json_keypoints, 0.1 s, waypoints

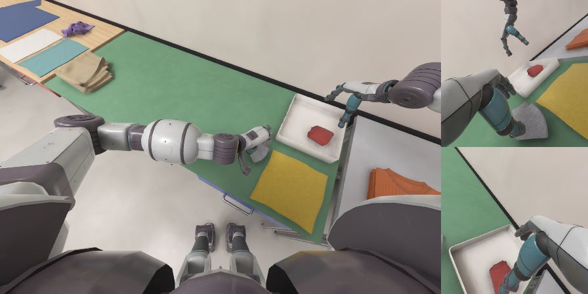R 535 -482 1025, 0 0 -100, 100 1 0, 119, tips 21 -14 152, 30 128 154, 6 130 155. L 431 -174 915, 23 -29 -93, -59 72 -37, 77, tips 21 -10 153, 30 -107 155, 6 -107 155. Base. Head 0 63. Camera 111 0 1514, 45 0 -89, 0 -100 0
{"right": {"points": [534.8, -482.3, 1145.1, 465.7, -482.5, 1024.8, 604.7, -481.6, 1025.3], "thumb": [21.4, -13.6, 151.9], "index": [29.9, 128.5, 154.0], "middle": [5.6, 129.9, 154.7]}, "left": {"points": [403.0, -139.3, 1026.4, 402.5, -139.2, 897.0, 459.0, -209.0, 932.9], "thumb": [20.9, -9.6, 153.4], "index": [29.9, -106.6, 154.7], "middle": [5.8, -106.9, 154.5]}, "base": [0.0, 0.0, 0.000], "head": [0.001, 1.099]}

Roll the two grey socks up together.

{"right": {"points": [534.9, -481.7, 1145.1, 465.9, -481.8, 1024.8, 604.9, -481.4, 1025.4], "thumb": [21.4, -12.9, 152.3], "index": [30.0, 128.7, 154.2], "middle": [5.6, 129.4, 154.7]}, "left": {"points": [399.3, -132.1, 1021.1, 401.3, -136.4, 891.6, 456.7, -206.0, 931.5], "thumb": [21.0, -9.1, 153.4], "index": [29.8, -106.9, 154.7], "middle": [5.9, -107.2, 154.5]}, "base": [-0.1, 0.0, 0.000]}
